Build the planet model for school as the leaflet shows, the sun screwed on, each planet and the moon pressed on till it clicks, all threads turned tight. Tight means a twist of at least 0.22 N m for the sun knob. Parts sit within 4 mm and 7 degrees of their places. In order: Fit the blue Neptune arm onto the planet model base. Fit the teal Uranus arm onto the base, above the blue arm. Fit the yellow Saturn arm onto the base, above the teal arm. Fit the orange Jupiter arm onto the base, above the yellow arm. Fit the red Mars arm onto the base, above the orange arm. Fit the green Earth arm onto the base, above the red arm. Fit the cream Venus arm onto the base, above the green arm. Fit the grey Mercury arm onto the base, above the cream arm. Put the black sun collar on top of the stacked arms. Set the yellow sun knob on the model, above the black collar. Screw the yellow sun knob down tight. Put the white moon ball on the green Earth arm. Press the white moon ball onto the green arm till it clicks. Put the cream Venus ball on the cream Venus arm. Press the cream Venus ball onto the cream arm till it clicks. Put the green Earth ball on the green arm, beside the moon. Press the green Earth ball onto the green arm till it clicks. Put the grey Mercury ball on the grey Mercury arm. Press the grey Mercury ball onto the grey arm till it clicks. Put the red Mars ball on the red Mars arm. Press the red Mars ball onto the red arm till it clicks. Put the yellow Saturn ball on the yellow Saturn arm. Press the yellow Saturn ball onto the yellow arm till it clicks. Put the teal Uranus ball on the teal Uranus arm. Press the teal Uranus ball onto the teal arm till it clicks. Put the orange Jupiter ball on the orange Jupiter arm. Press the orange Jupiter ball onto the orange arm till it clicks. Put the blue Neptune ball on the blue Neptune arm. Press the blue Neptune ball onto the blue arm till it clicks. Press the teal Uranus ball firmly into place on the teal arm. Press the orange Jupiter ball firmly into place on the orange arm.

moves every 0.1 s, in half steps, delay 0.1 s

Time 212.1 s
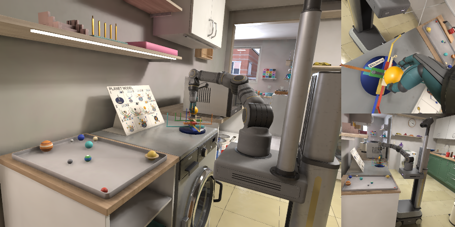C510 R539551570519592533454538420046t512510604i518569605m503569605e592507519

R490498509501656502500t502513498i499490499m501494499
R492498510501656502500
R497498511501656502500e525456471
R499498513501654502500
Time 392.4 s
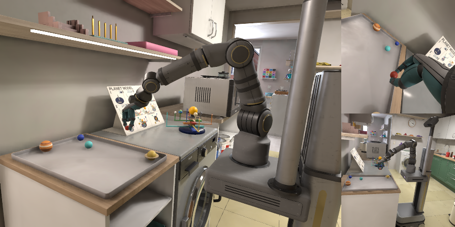C510 R460553461495600495429500571007t513525604i513553605m506538554e554478430

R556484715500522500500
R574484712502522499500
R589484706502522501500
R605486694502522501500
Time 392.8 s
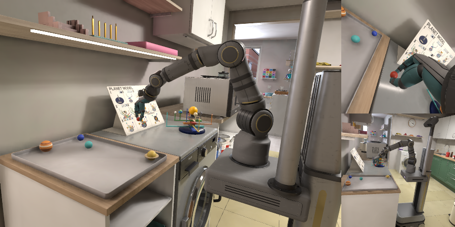C510 R469551495495600495438500579007t513525604i513553605m506538554e553478441

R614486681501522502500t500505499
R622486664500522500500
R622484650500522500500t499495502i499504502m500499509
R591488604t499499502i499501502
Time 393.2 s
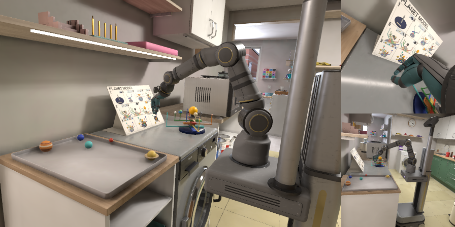C510 R487549523494600496448500585000t513531602i514548604m506537554e556478450

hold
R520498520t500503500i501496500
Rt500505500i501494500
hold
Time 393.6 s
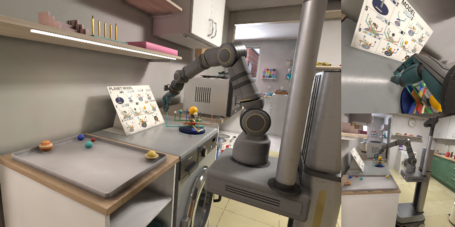C510 R496548533493600497452500588000t513530604i513548606m506536562e557478452

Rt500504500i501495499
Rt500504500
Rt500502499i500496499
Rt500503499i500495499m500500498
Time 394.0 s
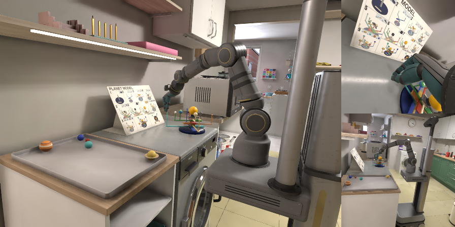C510 R496548533494600497453500588000t513534605i514544605m506536563e557478452

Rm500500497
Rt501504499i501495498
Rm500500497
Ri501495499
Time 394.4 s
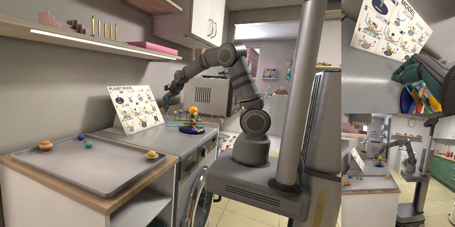C510 R496548533494600497453500588000t513533605i514542605m506537560e557478452

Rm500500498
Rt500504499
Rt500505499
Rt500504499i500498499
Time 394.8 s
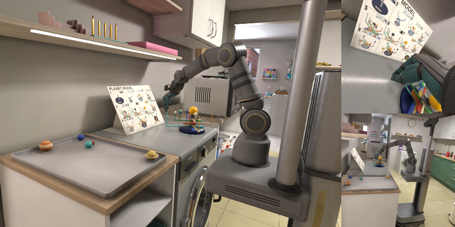C510 R496548533494600497453500588000t513533605i515541605m506537558e557478452

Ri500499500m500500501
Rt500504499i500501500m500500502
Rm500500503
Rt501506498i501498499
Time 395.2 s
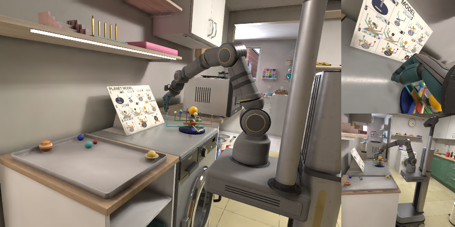C510 R496548533494600497453500588000t512533605i514542605m506536559e557478452

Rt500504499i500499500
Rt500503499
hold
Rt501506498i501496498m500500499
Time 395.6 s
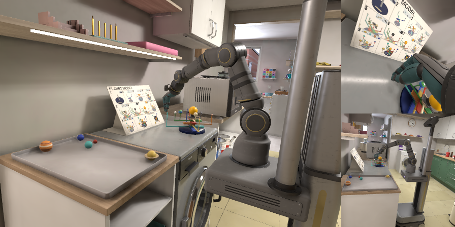C510 R496548533494600497453500588000t512533605i514543605m506537561e557478452

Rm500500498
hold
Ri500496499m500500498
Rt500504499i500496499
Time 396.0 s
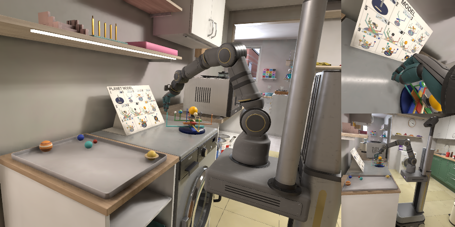C510 R496548533494600497453500588000t512535604i515543605m506537559e557478452

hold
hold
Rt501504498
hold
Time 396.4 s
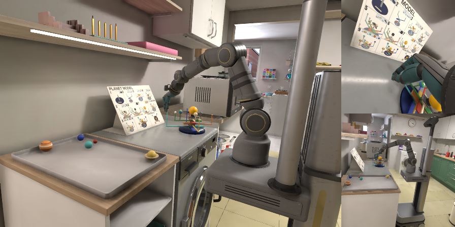C510 R496548533494600497453500588000t512534605i515543605m506537558e557478452

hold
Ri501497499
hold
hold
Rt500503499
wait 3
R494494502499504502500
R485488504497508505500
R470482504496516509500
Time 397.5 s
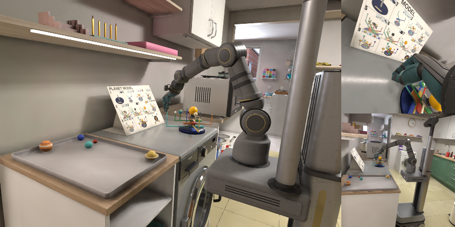C510 R495547533493600497453500588000t512534604i515543606m506537558e557478452

R456480505493522512500
R452484506493524514500t500501499i500499499m500500501
R454488506493524514500t500497500i499503500m500500503
R470494504t500495500i499506500m499500504
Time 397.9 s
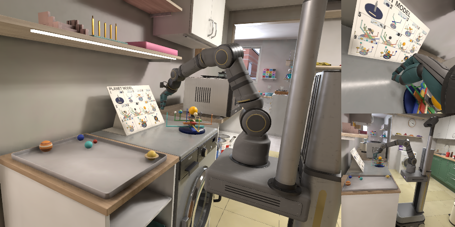C510 R489544534486599494463500593000t512534604i515543605m506537558e552480452

R484496502
R494498502501504502500t500498500m500500502
Ri499501500
hold
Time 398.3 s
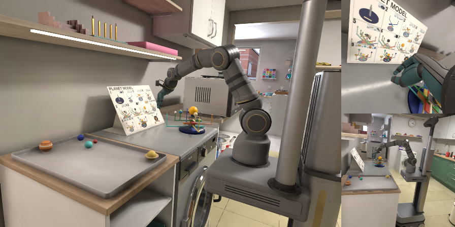C510 R486544534483598494469500595000t512530604i514549605m505536562e551480452

R501500502i500499500
Rt501501500i500499500 B500502500
B501510500
Rt501501501 B503522500
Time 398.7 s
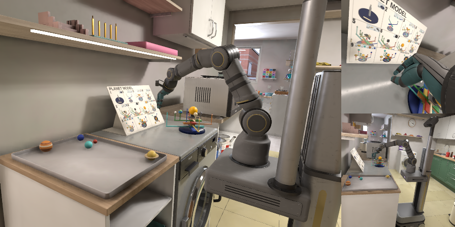C510 R485544534483598494469500595000t512531604i514548605m505536562e550480451

Rt500501501i499499500 B504535500
Ri500499500 B505547500
B506556500
B508563500
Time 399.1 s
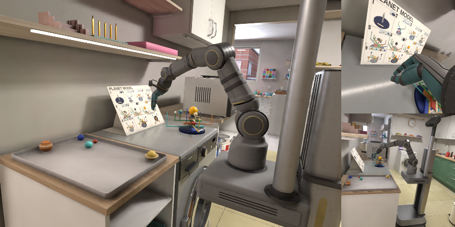C510 R475544519483598494469500595000t513531605i514547605m505536562e540480436

B508566501
B508566501
B507562500
B507556500
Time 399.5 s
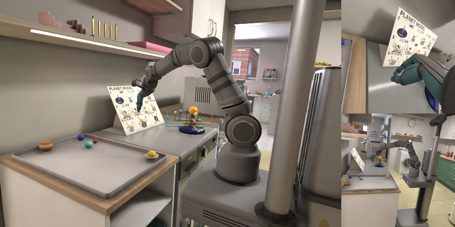C510 R459544496483598495469500595000t513531605i514547605m505536562e524480414

B506548500
B504537500
B502524500
B501511500
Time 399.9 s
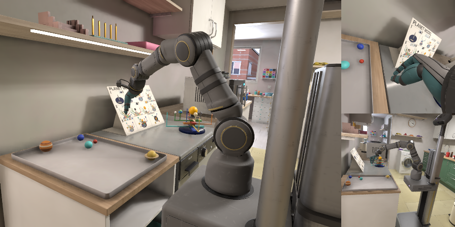C510 R450544483483598495469500595000t513531605i514547605m505536562e515480401

hold
hold
hold
hold
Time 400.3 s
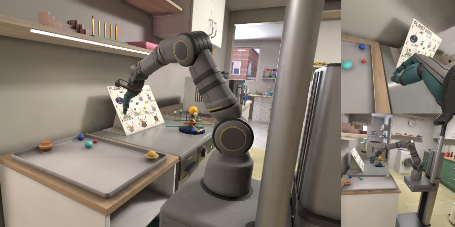C510 R450544483483598494469500595000t513531605i514547605m505536562e515480401

R490508503499506504500
R476522504498514509500t500499500i500501500
R448544507496528518500
R424566510494540524500t500498500i499502500
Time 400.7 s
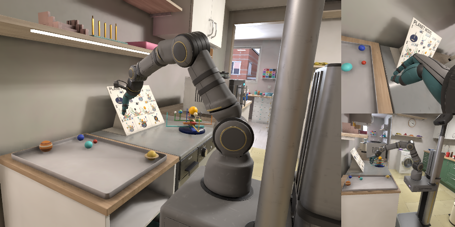C510 R446546483479598495475500597000t513531605i514548605m505536562e512482401

R397586510496554534500
R385602511498560540500t500498500i499502500
R389604508502558539500
R405596506503550534500i500501500
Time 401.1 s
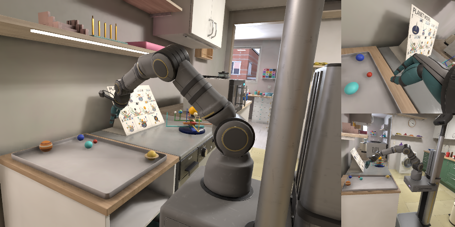C510 R429561485461592502505500600001t512529605i513549605m506537562e496496399

R433574505504536524500
R459552502502522516500
R480530501
hold
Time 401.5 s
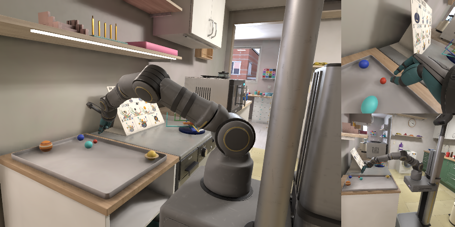C510 R420571486452587510521500598002t512529605i513550605m506537562e487508397

R496506501501502502500
hold
R501500502
hold
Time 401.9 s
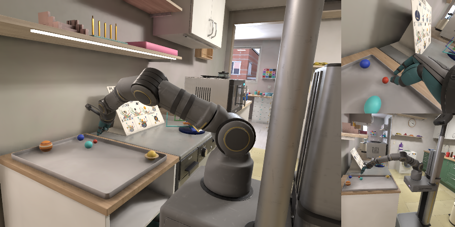C510 R420572486451587511522500598002t512529605i513550605m506537562e487509397

hold
hold
hold
R502498499
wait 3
R498498501500494494500t500499500i500501500
R497498503498486484500t500498500i499502500
R493494504496472468500
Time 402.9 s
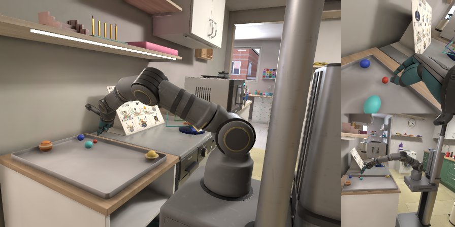C510 R420571486453588509519500598003t512528605i513550605m506537562e487508398

R486492504496458453500i500502500
R483490505498444436500t501497500i500503500
R480490503503434425500i500502500
R485490498512428418500t500496500i499504500
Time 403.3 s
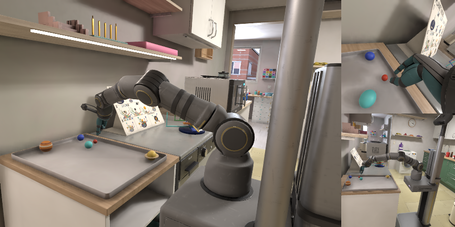C510 R418571486481598500492499600007t513525605i513553605m506537562e487512407

R494490491520424418500t500498500i500502500
R496490486529424420500t500496500i500504500
R496492486536424423500t500498500i500502500
R485496491543426429500t500496500i500505500
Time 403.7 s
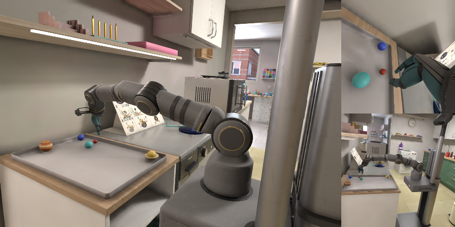C510 R418569485523596514452499588012t513522605i513556605m506537562e486520411

R477500498549428435500t500498500i500502500
R471508499548436446500t500496500i500504500
R472512503543446458500
R480518503532464471500t500498500
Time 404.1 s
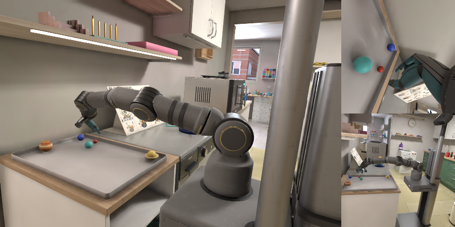C510 R415570486540577549423500564017t513518605i513560605m506537562e484523406

R488516503521478484500
R494514502511488493500
R498506501
hold
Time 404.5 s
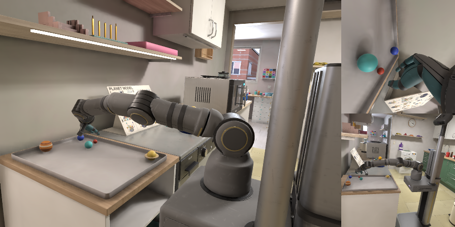C510 R413572486540570560417500556018t513518605i513561605m506537562e483525403

hold
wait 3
R502506501
R501514502
R501528502
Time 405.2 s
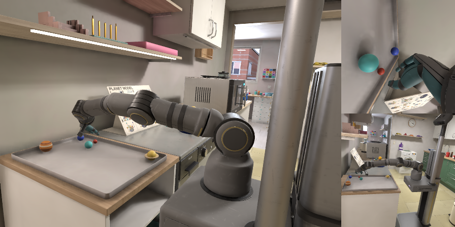C510 R413572486540570560417500556018t513518605i513561605m506537562e482525403

R501540502t500502500
R501546502t500501500i500498500
R501544502t500501500
R501536502
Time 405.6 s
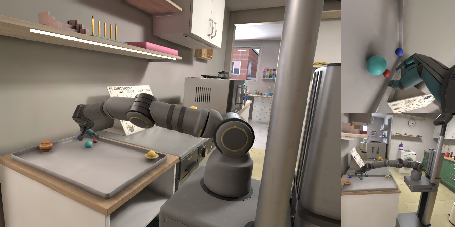C510 R413578486540569560417500556017t513519605i513560605m506537562e482529404

R500524500
hold
hold
hold
